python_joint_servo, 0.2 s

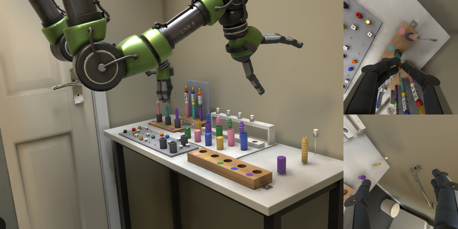R joints 16 2 118 9 -104 13, 579 -348 300, 78 -24 -58, 47 -39 79, 126, tips 0 -75 146, 12 74 147, -12 74 147. L joints 3 19 71 -25 -51 -145, 656 295 123, 6 5 -100, 86 50 8, 5, tips 0 11 146, 12 -11 146, -12 -11 146. Torso joints 779. Base. Camera -174 -952 416, 55 80 -24, 81 -58 -7
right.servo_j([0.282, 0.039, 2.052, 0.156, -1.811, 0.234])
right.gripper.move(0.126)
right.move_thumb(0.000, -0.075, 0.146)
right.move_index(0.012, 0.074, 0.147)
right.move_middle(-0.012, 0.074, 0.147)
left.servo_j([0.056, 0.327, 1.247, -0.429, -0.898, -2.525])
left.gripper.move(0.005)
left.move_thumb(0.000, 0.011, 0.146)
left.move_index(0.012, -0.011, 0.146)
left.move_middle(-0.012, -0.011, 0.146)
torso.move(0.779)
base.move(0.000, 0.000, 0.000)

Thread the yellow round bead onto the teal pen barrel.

right.servo_j([0.282, 0.038, 2.053, 0.157, -1.811, 0.234])
left.servo_j([0.055, 0.332, 1.198, -0.445, -0.857, -2.498])
left.gripper.move(0.000)
left.move_thumb(0.000, 0.007, 0.144)
left.move_index(0.012, -0.008, 0.145)
left.move_middle(-0.012, -0.008, 0.145)
